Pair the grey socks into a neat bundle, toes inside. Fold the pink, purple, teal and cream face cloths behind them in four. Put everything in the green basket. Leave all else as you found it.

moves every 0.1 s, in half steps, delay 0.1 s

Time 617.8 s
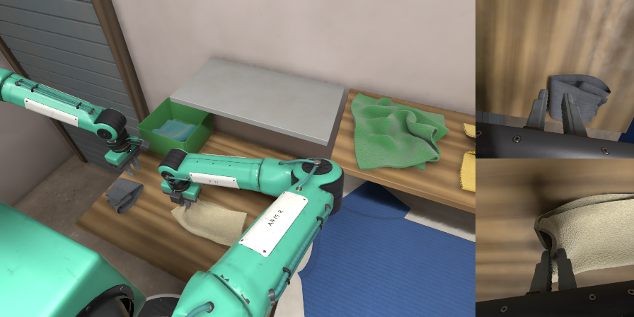C548 R454683361494600502595506469009e540606323 L407675390501600500459500409020e324577392

R531476486505500515500
R532478488505500515500
R530482489504500514500
R527486488502500510500
R520490491503500507500
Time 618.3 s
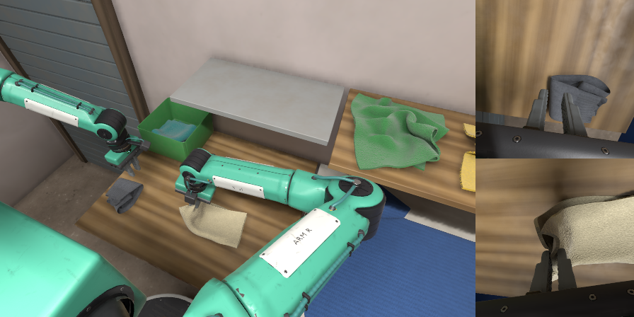C548 R462677358480598506593521469009e553604310 L407675390501600500459500409020e324577392

R511494495502498505500
R505498496
R501500497500500500500
hold
hold
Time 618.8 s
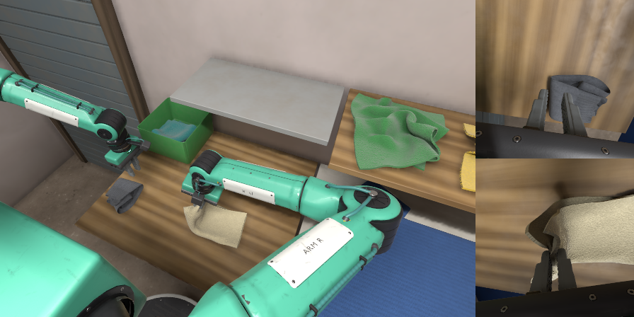C548 R465676357476597507592525470009e557604305 L407675390501600500459500409020e324577392

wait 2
R503498497501500502500
R508498494502500504500
R516498493503500507500
R524500489502500510500
R531500486504498514500
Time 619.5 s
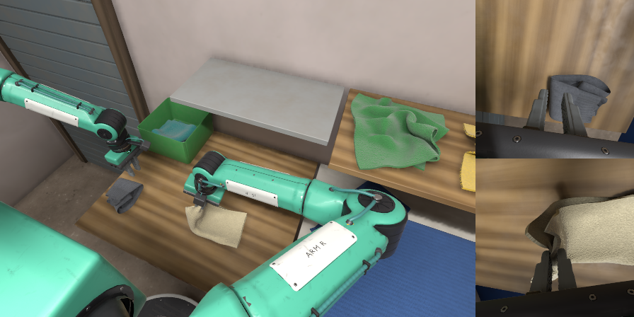C548 R467676356474596509591528470009e559604302 L407675390501600500459500409020e324577392

R535500484507498515500
R535502486507500515500
R534504487505500515500
R534504487505500515500
R534506487505500515500
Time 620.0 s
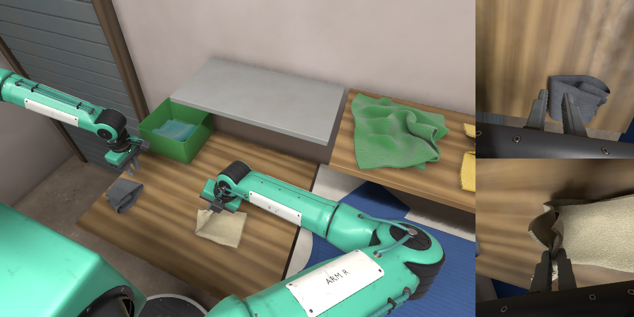C548 R476677353461591513587541472009e567606286 L407675390501600500459500409020e324577392

R533510485505500515500
R533512485505500515500
R533516485505500515500
R532520488507500515500
R527524488507500515500
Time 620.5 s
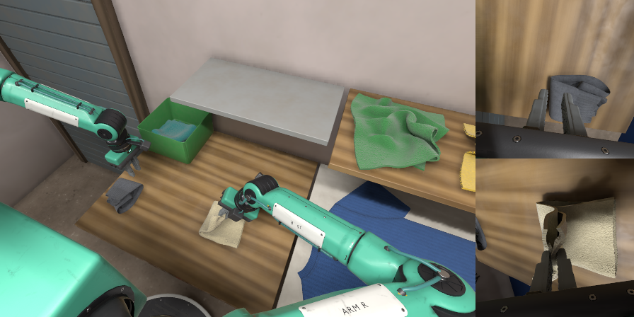C548 R485680350448584516580555474008e571609271 L407675390501600500459500409020e324577392

R525524487504498514500
R524524489504498514500
R520526491503500512500
R516526493504500509500
R512522492503500507500
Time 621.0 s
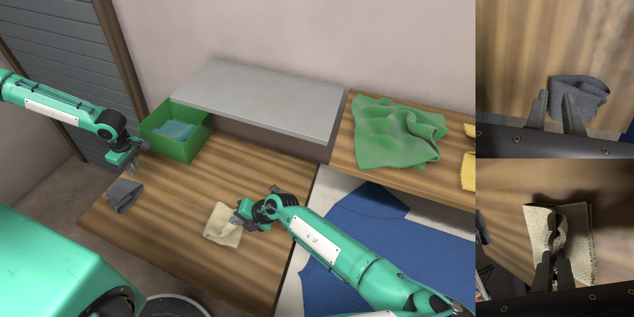C548 R492687348437575520572566478007e572613261 L407675390501600500459500409020e324577392

R506516495
R503510497502500504500
R501504497
hold
hold
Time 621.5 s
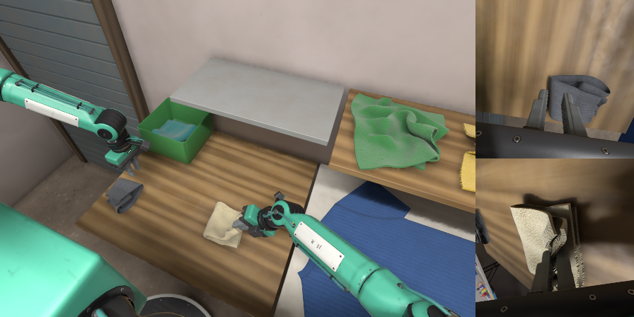C548 R494691347434572521569570479007e571616259 L407675390501600500459500409020e324577392

hold
hold
R497498499
R496498500
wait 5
R499498498500500500505
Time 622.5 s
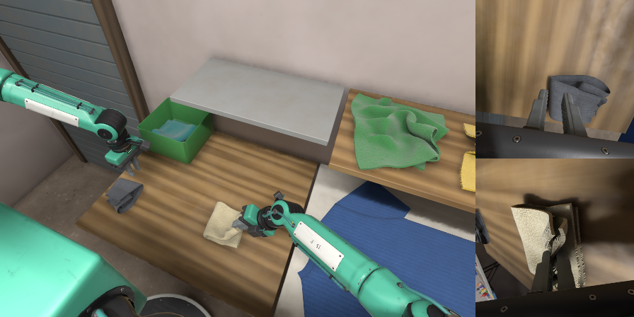C548 R494691347434572521569570479007e571616259 L407675390500600500459500409020e324577392

R501498497
hold
R500498496
R500496496500500500509
R500496496
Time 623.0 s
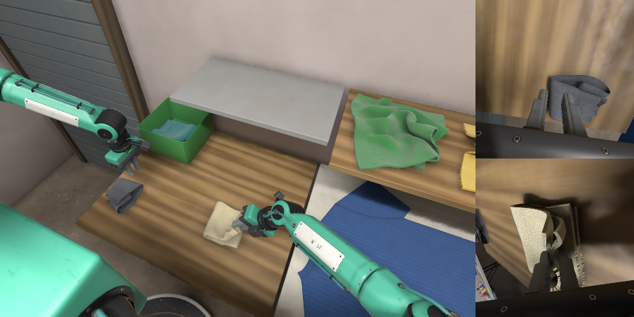C548 R494691347434572521569570479012e571616258 L407675390500600500459500409020e324577392

R500496496500500500504
R502496495
R502494490
R502494484
R505492482499502498500
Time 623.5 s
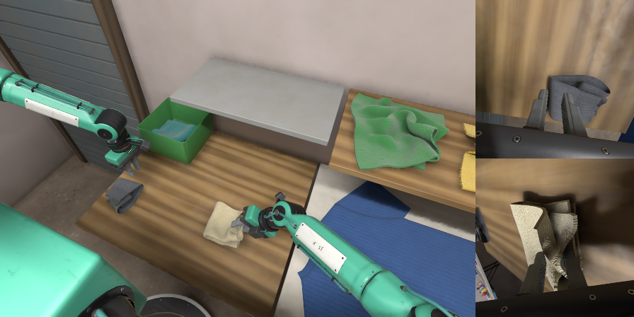C548 R495690345434572521569570479025e572615257 L407675390500600500459500409020e324577392

R510492484
R515490484498502496500e506482489
R518488485498502496500
R522484486498504495500
R523482483496506491500
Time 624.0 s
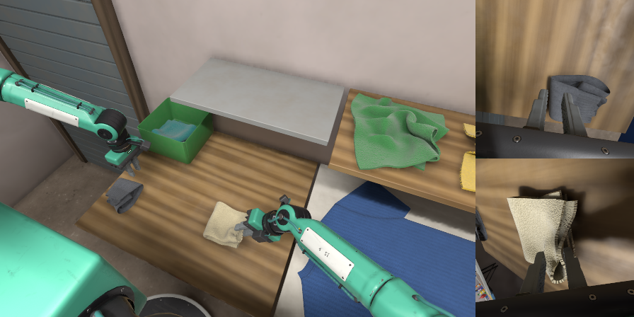C548 R498688341436574521570568477025e573611253 L407675390501600500459500409020e324577392

R526480484496510486500
R527480483493512485500
R526478484493512485500
R524478485494512487500
R520482486496510491500
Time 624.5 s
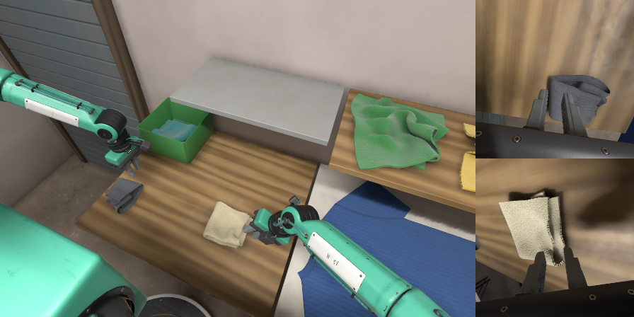C548 R506683337447582523575558467025e575605246 L407675390500600500459500409020e324577392

R513488490497506493500
R505492496
hold
hold
hold
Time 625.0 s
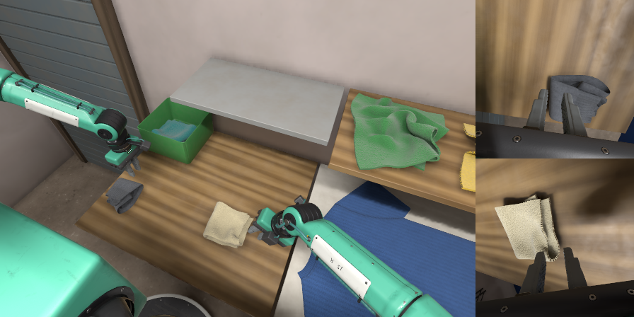C548 R509681335452585523576553462025e575603243 L407675390500600500459500409020e324577392

L506498493
L516498486502500499505
L532500474504500498500
L547500463504500498507
L560498453506500499500
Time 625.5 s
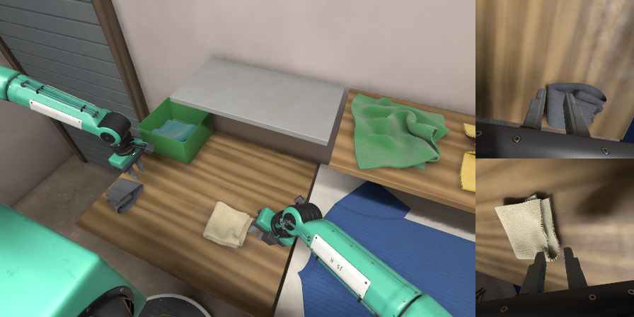C548 R509681335452585523576553462025e575603243 L413675386501600501459502409030e328577393

L569498449508500499505e585502523
L572500445507498497500e592502520
R499498498 L573500443505498498505e595506516
L574500445505500498500e595508512
L574500445507500497503e597510506
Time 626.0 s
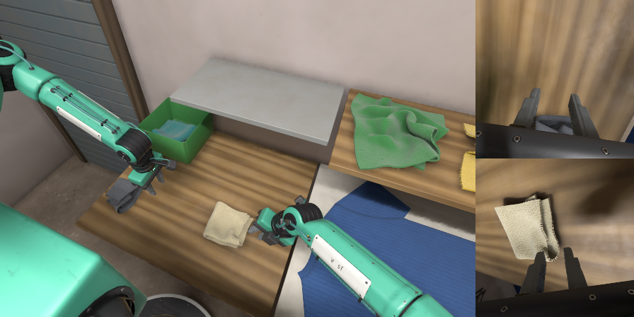C548 R509681335452585523576553462025e575603243 L433675372503600508460508409040e352578399

L575500442505498498500e601512500
L578500440505498496500e604518492
Re500498504 L580504439505498496500e605516485
L580504439505498498504e609520479
L578506440505498498500e603522475
